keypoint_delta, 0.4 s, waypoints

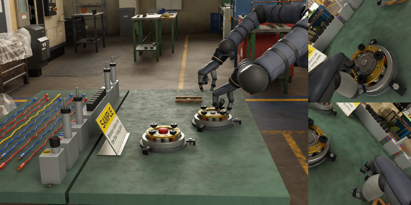R 242 477 1940, 0 100 0, -97 0 -25, 19, tips 15 23 125, 15 70 126, 6 43 74, -10 40 66, -22 39 59. L 277 512 1687, 0 100 0, 88 0 -48, 13, tips 15 -26 125, 15 -65 126, 6 -43 74, -10 -40 66, -21 -39 60. Base. Camera 1435, -1 27 96, 100 3 0

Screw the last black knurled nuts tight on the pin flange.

R500500501495499498504499500t500500500i500499500m500500499r500500500l500500499 L501501500488499504512499494t504461484i506532485m500500496r500500497l501500497 B500500501
